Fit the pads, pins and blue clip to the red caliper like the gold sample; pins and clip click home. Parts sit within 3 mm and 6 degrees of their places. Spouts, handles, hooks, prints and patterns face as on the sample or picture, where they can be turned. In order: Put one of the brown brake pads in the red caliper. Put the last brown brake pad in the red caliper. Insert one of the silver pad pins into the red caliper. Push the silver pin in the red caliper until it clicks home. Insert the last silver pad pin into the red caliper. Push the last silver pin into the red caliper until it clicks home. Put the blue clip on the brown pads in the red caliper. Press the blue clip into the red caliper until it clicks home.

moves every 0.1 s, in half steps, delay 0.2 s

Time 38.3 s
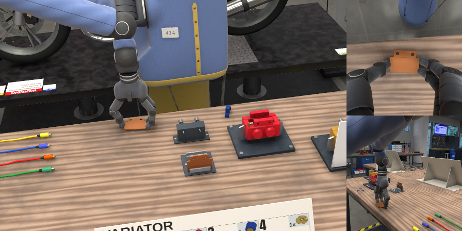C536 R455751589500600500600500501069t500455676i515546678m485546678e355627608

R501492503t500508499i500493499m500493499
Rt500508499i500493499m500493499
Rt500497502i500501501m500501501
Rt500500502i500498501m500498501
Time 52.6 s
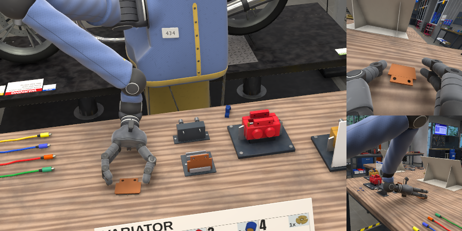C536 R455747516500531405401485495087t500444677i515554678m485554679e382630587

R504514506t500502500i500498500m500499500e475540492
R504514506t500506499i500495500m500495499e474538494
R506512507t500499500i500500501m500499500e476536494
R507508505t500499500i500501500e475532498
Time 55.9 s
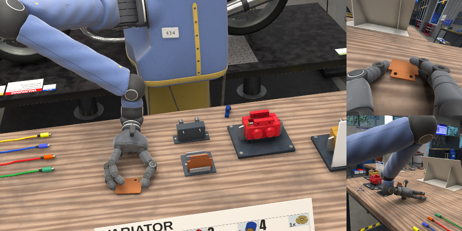C536 R456752516500530405401485495061t500451677i515521679m485548678e373645585

Ri500494500
Ri500494500
Ri500494499
Ri500494499
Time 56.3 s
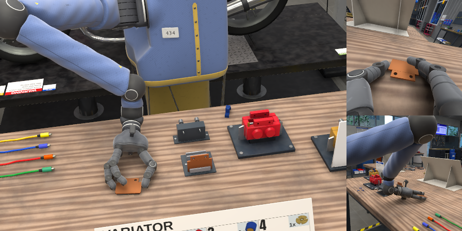C536 R456752516500530405401485495058t500451677i515515679m485548678e373645585

Rt500505500i500497499m500496500
Rt500510499i500495497m500492499
Rt500515498i500493496m500489499
Rt500513498
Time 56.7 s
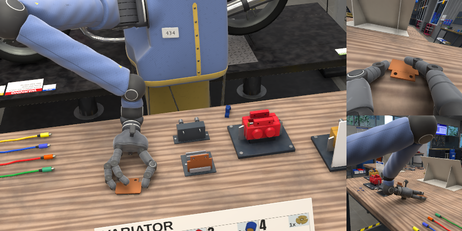C536 R456752516500530405401485495054t500451677i515508678m485548678e373645585

R502500505t500513498i500495498m500487498
Rm500486498
Ri500498500
Rm500485498
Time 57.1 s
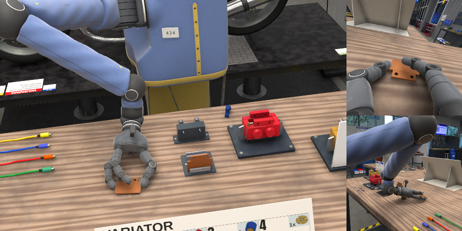C536 R456752516500530405401485495047t500455676i515501674m485548678e373645585

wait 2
R505496504504500502500e488498508
R505492504510500502500e471502516
R506486502518500503500e454506526
R507484499525500502500e443512532
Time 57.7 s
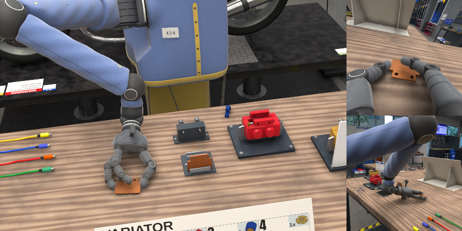C536 R456752516500532405401485495046t500455676i515500674m485548678e372645585

R506482496532500501500e438516534
R504482495535500500500e441520532
R502482494535500500500e450522527
R502486494529500499500e466518518
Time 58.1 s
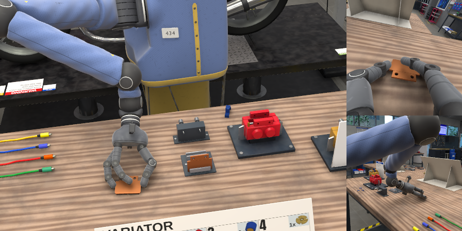C536 R456750515500550413401485492046t500455676i515500674m485548678e364646590

R503490497517500501500e483506510
R504494502
hold
hold
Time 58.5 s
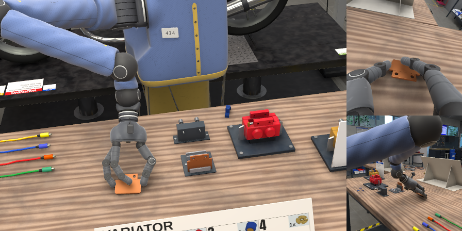C536 R456748513500564423401487489046t500455676i515500674m485548678e358647594

R501496503
hold
R500496500
hold
R499496502
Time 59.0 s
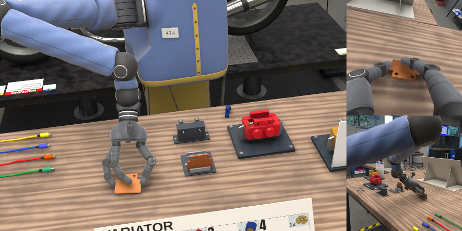C536 R456748513499564423401487490046t500455676i515500674m485548678e358647594

hold
hold
R502494501507500499500
R503492497517500501500
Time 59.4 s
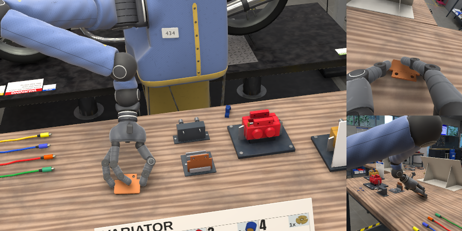C536 R455748513499564423401487490046t500455676i515500674m485548678e358647594

R503488493526500500500
R502486490534500501500
R501486487539500501500
R504486486539500499500e518484494
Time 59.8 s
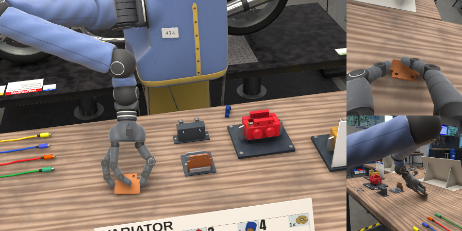C536 R455747512499576436401489488046t500455676i515500674m485548678e359645595

R504488486541500500500e525486487
R502488486541500500500e532490481
R502492486539500499500e539494475
R502494486539500501500
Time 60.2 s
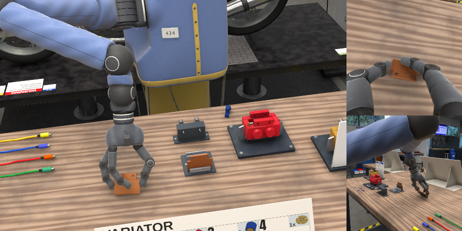C536 R456746509500590457401493485046t500455676i515500674m485548678e362642593

R503494484540500502500
R504496484541500500500e574486464
R503498484539500499500e586474465
R502498486539500501500e597472465
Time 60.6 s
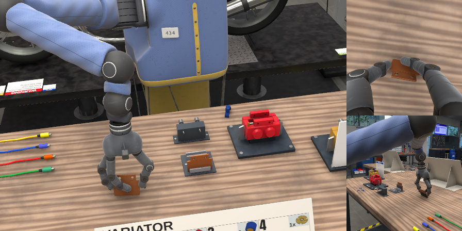C536 R456746506500599486401497483046t500455676i515500674m485548678e372640587

R501498487536500502500e606476464
R503500488534500501500e612484465
R502500490526500500500e600492468
R502498494519500501500e583500474
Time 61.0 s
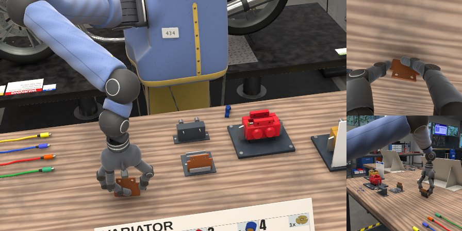C536 R456747503500599514401502483046t500456676i515500674m485548678e392634581

R501496498510500502500
hold
hold
R500498504
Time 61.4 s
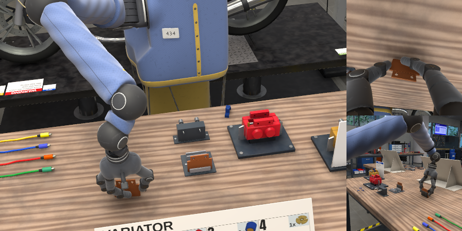C536 R456747502500597526401504484046t500456676i515500674m485548678e407632577

hold
R502498501504500502500e525504491
R503496499506500500500e541500489
R503496499508500501500e548500490
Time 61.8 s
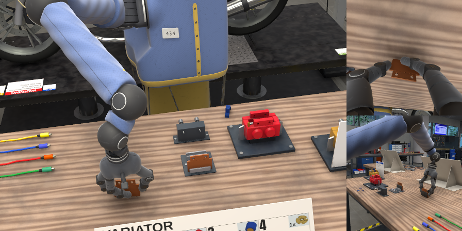C536 R456747502500596527401504484046t500456676i515500674m485548678e408632576

R502496501506500500500e543502490
Re527504492
R501496503
hold
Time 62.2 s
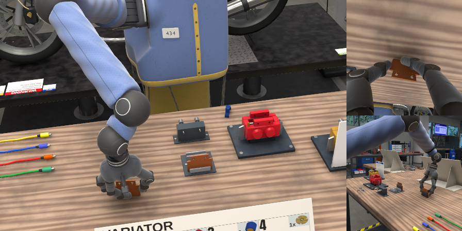C536 R456747501500595531401505484046t500456676i515500674m485548678e414630576

hold
hold
hold
Rt500506499m500492499
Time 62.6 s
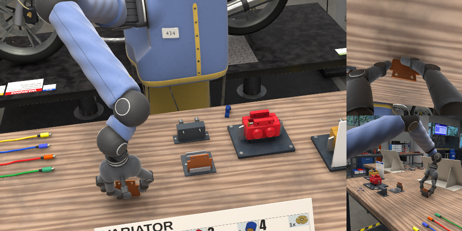C536 R456747501500595531401505484046t500456676i515500674m485548678e414630576

Rt500501500m500499500
Rt500498500i500502500m500501500
Rt500497500i500503500m500502500
Rt500496500i500505500m500503500
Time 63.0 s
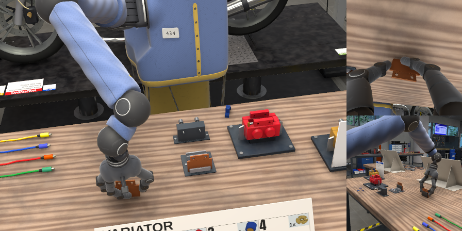C536 R456747501500595531401505484048t500455676i515500674m485550678e414630576

Rt500492500i500514502m500508500
Rt500485500i500533503m500515500
Ri500540504
Rt500493500i500532503m500507499
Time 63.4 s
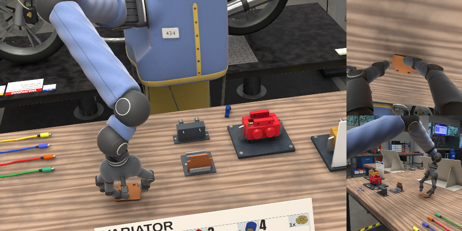C536 R456747501500595531401505484061t500449676i515509675m485555678e415630576

Rt500501501i500526501m500499500
Rt500504501i500516500m500495500
Rt500504500m500494500
R501496503m500493500
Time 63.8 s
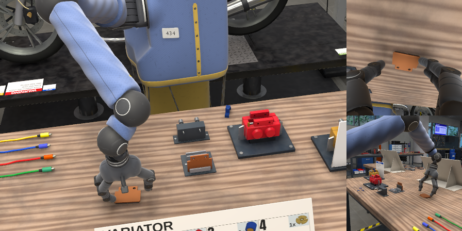C536 R456747501499595531401505484093t500441677i515551679m485563678e415630576

R501494503
R501490503
R502484505498502499500
R502474505494502500500
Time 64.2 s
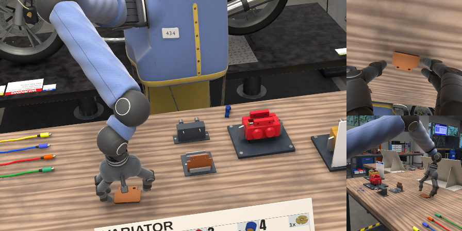C536 R456746501499595531401505484090t500443677i515555678m485557678e415630576

R500462504489500500500
R502454505485500500500
R501452507482500501500
R501456507483500499500
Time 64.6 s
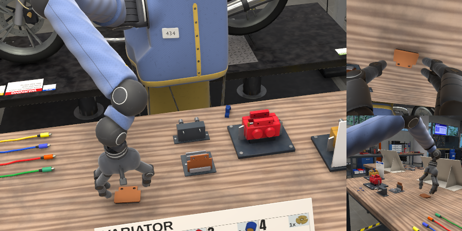C536 R456741502500597526401504484090t500443677i515555678m485556678e411627578

R502460505483500499500
R503472503487500499500
hold
hold
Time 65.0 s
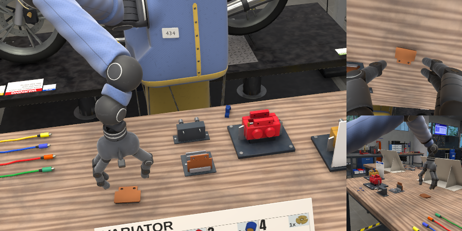C536 R456733502500599513401502484090t500443677i515555678m485556678e402621584

hold
hold
R500496504
hold
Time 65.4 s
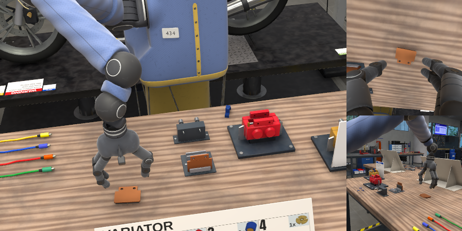C536 R456732502500599512401502484090t500443677i515555678m485556678e400620586

R500496504
hold
hold
R502498505495500502500
R501500507488500502500t500504500i500498500m500497500
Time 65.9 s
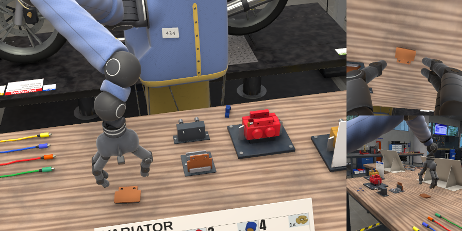C536 R455732502500599512401502484090t500443677i515555678m485556678e399620586

R501504509478500500500t500501500i500499500m500498500
R501508509468500499500t500504500i500497500m500497500e423516522
R499510513459498500500t500499500i500500499m500499500e402530526
R501514513452498499500e391548526
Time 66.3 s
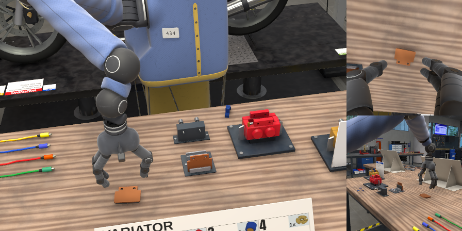C536 R455733502500600504401500484087t500445677i515554678m485555678e394620588

R503518514447498497500i500501500e393556527
R502522516441498497500e407550530
R502520516438498498500
R504522517438498498500
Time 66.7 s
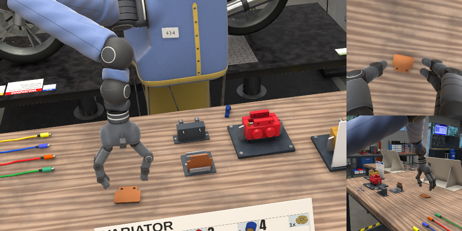C536 R455736504500596471402495483086t500445677i515554678m485554678e373627594

R502524516440498498500
R500526515442500497500
R501526513445498496500e458580491
R502526512449498498500e453600487
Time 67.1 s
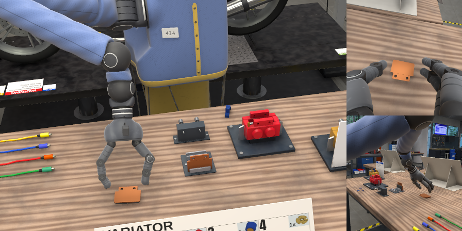C536 R455741505501574433402489486087t500445676i515554678m485554678e361635598

R500524511454498500500e449612492
R502518510460498498500e442614504
R501514509470498498500e442596514
R499508508478500500500e449570522
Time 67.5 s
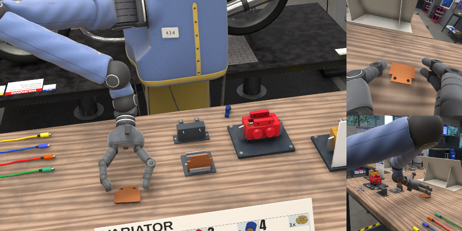C536 R455745507503546411402486489087t500445676i515554678m485554678e354651596

Re466542518
R503500503
hold
hold
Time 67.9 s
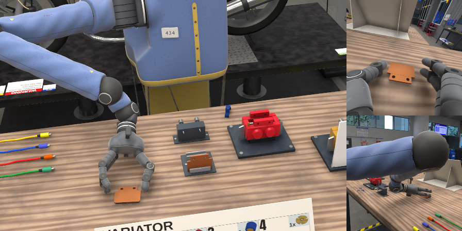C536 R454747508503532405401485492087t500445676i515554678m485554678e345666598

hold
hold
hold
hold
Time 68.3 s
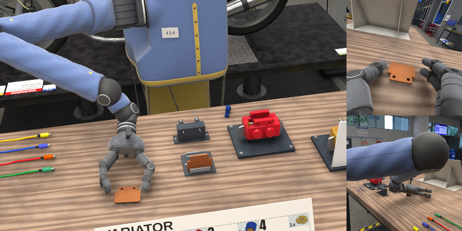C536 R455747508504531405402485491087t500445676i515554678m485554678e345666598

hold
R507494503
hold
hold
hold
